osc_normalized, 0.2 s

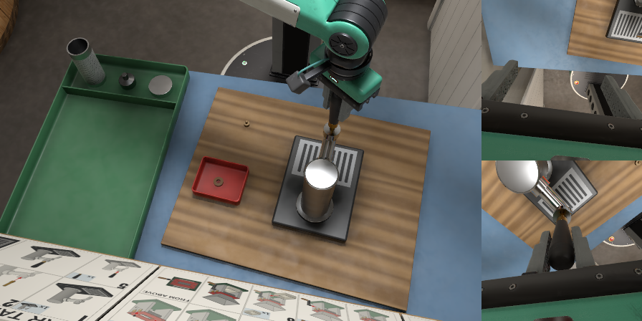R 554 209 1078, 1 0 -100, -51 -86 -1, 26. L 498 468 1220, 0 0 -100, 0 -100 0, 110. Camera 1019 225 1785, -41 -19 -89, -30 95 -6

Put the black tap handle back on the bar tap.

[-0.005, 0.001, -0.001, 0.006, 0.004, -0.656, 1.00, 0.000, 0.000, 0.000, 0.000, 0.000, 0.000, -1.00]
